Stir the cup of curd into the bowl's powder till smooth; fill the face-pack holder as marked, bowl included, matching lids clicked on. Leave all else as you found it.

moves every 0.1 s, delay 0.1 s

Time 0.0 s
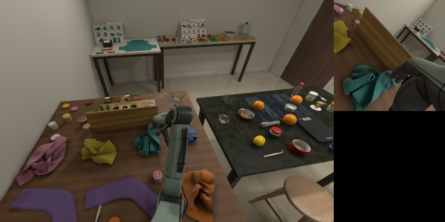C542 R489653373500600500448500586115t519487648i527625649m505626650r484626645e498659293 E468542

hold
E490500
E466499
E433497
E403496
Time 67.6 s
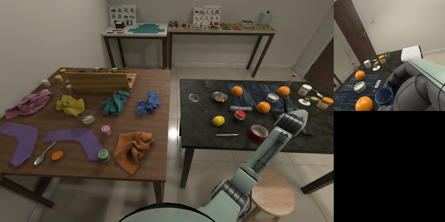C544 R642634384509557582599500489031t521528649i531579650m508578650r487551567e548645289 E500544

R543524480500510500500
R542527481500510499500
R540529484500510499500
R539530486500509500500
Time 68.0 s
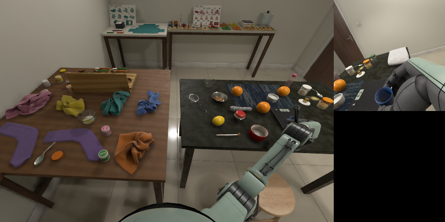C544 R661646375521557579597500474031t521528649i531579650m508578650r487551567e553644287 E500544

R537532487500508500500
R533531489500507499500
R523524492500505499500
R514514495500504500500
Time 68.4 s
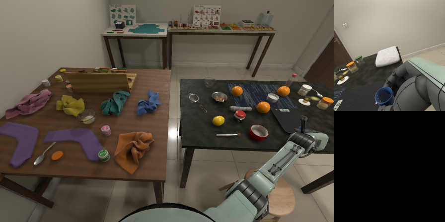C544 R677660370529557577593500464031t521528649i531579650m508578650r487551567e559638287 E500544

R507506498t501514497
R502502499
hold
hold
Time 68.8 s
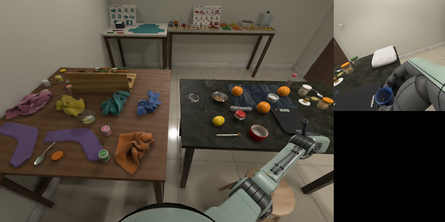C544 R680662369531557576592501462031t520528649i531579650m508578650r487551567e561636288 E500544

R500505500
R500512500
R500517500
R499519500
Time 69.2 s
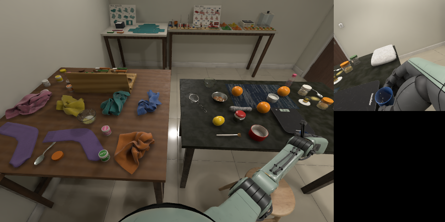C544 R680666369531557576592500462031t520528649i531579650m508578650r487551567e561636288 E500544

R499516500
R499511500
R500505500
hold
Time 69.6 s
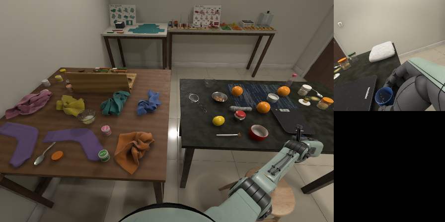C544 R680672369531557576592500462031t520528649i531579650m508578650r487551567e561635288 E500544

hold
Rt501511498i499492498m500498500
Rt500504500i500497500m500499500
Rt500499500i500501500m500501500
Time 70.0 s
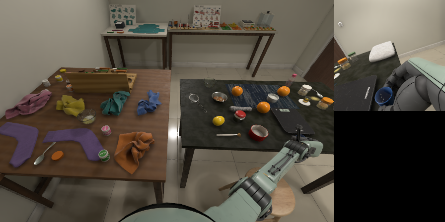C544 R680672369531557576592500462032t520528649i531579650m508578650r487551567e561635288 E500544

hold
Rt500499500m500501500
Ri500501500m500501500
Rt500497500i500503500m500503500
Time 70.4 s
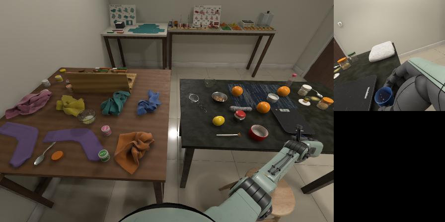C544 R680672369531557576592500462035t520526649i531581650m508579650r487551567e561635288 E500544

Rt500494500i500509500m500509500r500499504
Rt500492500i500510500m500512500r500497507
Ri500508500m500510500r500497508
Rt499498500r500499507
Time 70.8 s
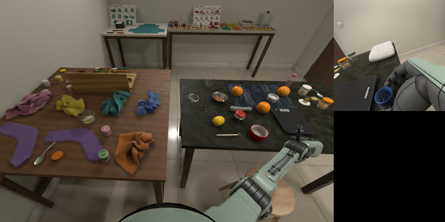C544 R680672369531557576592500462051t520519649i531590650m508589650r487549572e561635288 E500544

Rt499501500r500500505
Rr500500504
hold
hold
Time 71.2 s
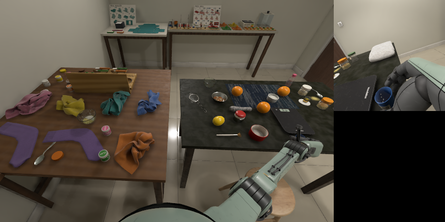C544 R680672369531557576592500462054t519519649i531592650m508592650r487548579e561635288 E500544

hold
R498492495
R495484490
R493477485
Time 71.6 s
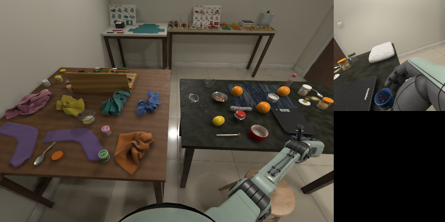C544 R679670367531558576592500462054t519519649i531592650m508592650r487548579e561636287 E500544

R493472482
R494468483
R495467487
R497473493
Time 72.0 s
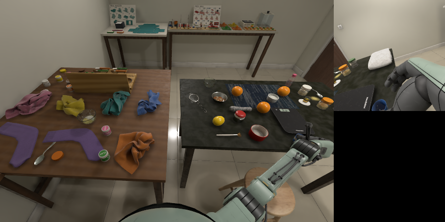C544 R676657360531557576592500461054t519519649i531592650m508592650r487548579e557643282 E500544

R498482496
R500490498
hold
R500500500
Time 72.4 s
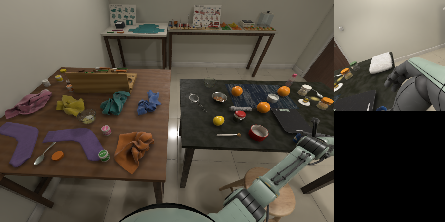C544 R676650359531558576592500462054t519519649i531592650m508592650r487548579e557643282 E500544

hold
hold
Rt500497500i498505501m499495498
Rt500487501i495516501m498479486
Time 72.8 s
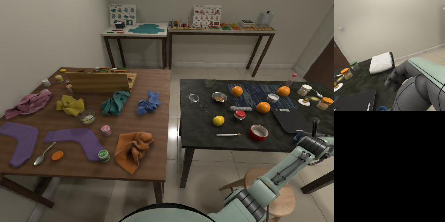C544 R676650359531557576592500462054t519519649i531593650m508592650r487548579e557643282 E500544

Rt500479501i492523500m498464463
Rt501476499i492522498m500470453
Rt500480498i493517497m501483461
Ri497510498m501495477
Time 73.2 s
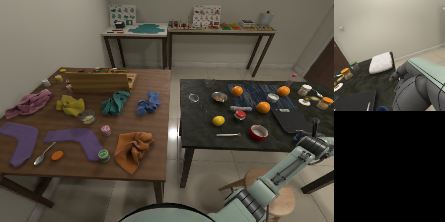C544 R676650359531557576592500462072t520496650i522618650m507555606r487548579e557643282 E500544

Ri498504499
Rm500500494
R499500501t500506501i499498500
R493499507499498499500t501510501i500496501
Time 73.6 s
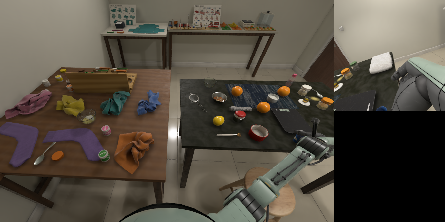C544 R675650359531557576592500462082t519488647i520624649m507553590r487548579e557643282 E500544

R486498515498496499500t500512501i500493501
R477497525497493500500t500511500i500491501
R470496533496491500500t500511500i500489500
R466497536495490499500t500510499i500490500
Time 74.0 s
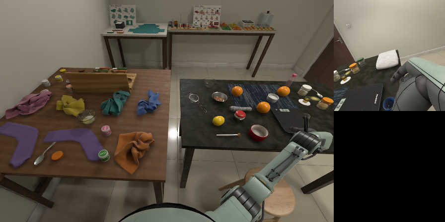C544 R668650367525560576595498469062t519503649i520615650m507553589r487548579e555643284 E500544

R463497537495489499500t500509495i500490500
R462496536495488499500t501510488i500490496
R461496535495488499500t502511482i500489490
R460497533496488499500t501507487i501490485
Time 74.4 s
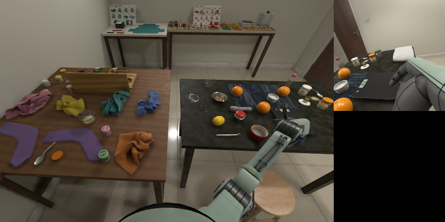C544 R651648383514566574599495486041t520516640i520600648m507553589r487548579e550644289 E500544

R459498532496488499500t501506492i502491485
R458498531496488498500t501507497i502491491
R457498530496488498500t501510498i502491496
R456498528496488498500t500509499i501490499
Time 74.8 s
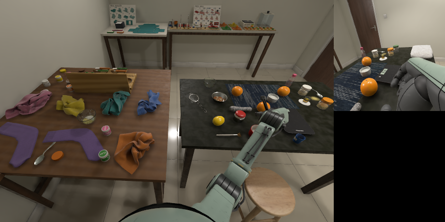C544 R631648398503570571600492504025t522526629i522587631m507553589r487548579e545645294 E500544

R455498526496488498500t500505500i501494500
R454499525496487498500t500501500i500495500
R454499524496487498500i500496500
R453500522496488498500t500501500
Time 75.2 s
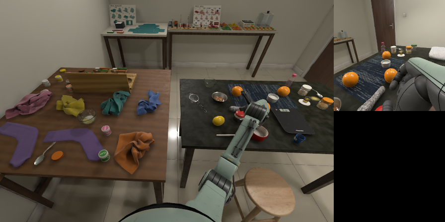C544 R611647409493575566597489524014t522532629i523579631m508553589r487548579e539645299 E500544

R452499521496488498500t500503500
R452499520496487498500t500500499
R451500519496487497500t501503498i501496498m500500499r500500499
R450500517497488497500t500502500i500500499m500500501r500500501
